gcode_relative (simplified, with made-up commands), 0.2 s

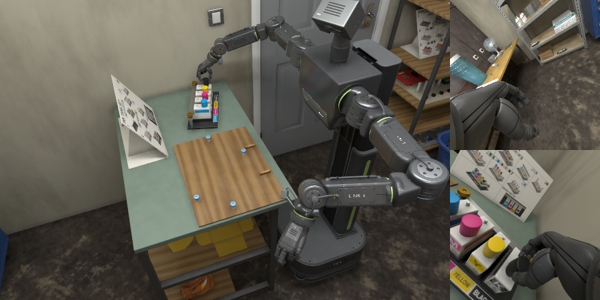R 404 -642 142, 0 0 -100, 97 -26 0, 25, tips 13 18 104, 20 56 105, 5 56 105, -8 36 47, -18 35 43. L 471 487 231, 0 0 -100, -82 -57 0, 39, tips 13 -13 105, 20 -65 106, 6 -65 105, -9 -34 56, -18 -33 50. Base. Camera 733 930 1127, -18 -70 -69, -95 31 -7

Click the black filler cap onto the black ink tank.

T1 G91 G1 X0.1 Y0.3 Z-5.9 A0.0 B0.0 C0.0 S10.0
T2 G91 G1 X0.0 Y0.0 Z0.0 A0.0 B0.0 C0.0 S39.5
